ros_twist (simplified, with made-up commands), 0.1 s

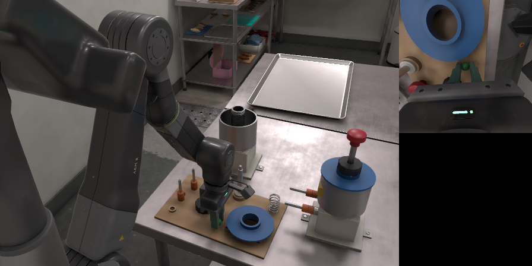R 259 -329 24, 0 1 -100, -70 71 0, 21. Base. Camera -424 -85 791, 80 -24 -55, -31 -95 -4

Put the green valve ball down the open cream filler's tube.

twist: {linear: {x: 0.018, y: -0.010, z: 0.116}, angular: {x: -0.04, y: 0.02, z: 0.00}}
gripper: {position: 0.018}
cmd_vel: {linear: {x: 0.000, y: 0.000}, angular: {z: 0.00}}
